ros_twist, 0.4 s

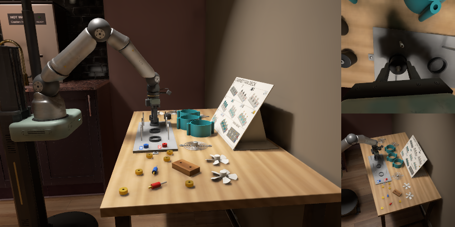R 555 97 48, 0 0 -100, 20 -98 0, 45. Camera 559 -1179 374, 7 97 -23, 100 -7 -2

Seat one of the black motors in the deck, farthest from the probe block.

twist: {linear: {x: 0.000, y: 0.000, z: -0.024}, angular: {x: 0.00, y: 0.00, z: 0.00}}
gripper: {position: 0.035}
